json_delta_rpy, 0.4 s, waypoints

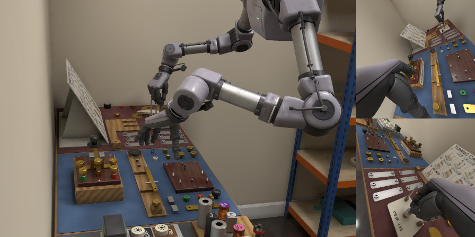R 365 -447 103, -11 3 -99, 67 74 -5, 0, tips 16 44 123, 21 53 125, 5 46 123, -12 42 56, -28 40 51. L 369 289 210, 3 -4 -100, -64 77 -5, 96, tips 15 12 123, 26 -105 124, 5 -106 125, -16 -106 122, -40 -102 103. Base. Camera 399 1439 721, -6 -94 -34, -100 4 5

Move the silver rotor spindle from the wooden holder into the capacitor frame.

{"right": {"position": {"x": 0.4, "y": -0.1, "z": -4.5}, "rotation": {"roll": -0.1, "pitch": -0.1, "yaw": 0.1}, "thumb": {"thumb_x": 0.4, "thumb_y": 10.1, "thumb_z": -4.0}, "index": {"index_x": -0.9, "index_y": -6.6, "index_z": -2.5}, "middle": {"middle_x": 0.0, "middle_y": -3.2, "middle_z": -1.7}, "ring": {"ring_x": 0.2, "ring_y": -0.8, "ring_z": 0.6}, "little": {"little_x": 0.2, "little_y": 0.1, "little_z": -0.1}}, "left": {"position": {"x": 0.3, "y": 0.0, "z": 0.0}}, "base": {"forward": 0.2, "left": -0.1, "turn_left": 0.0}}
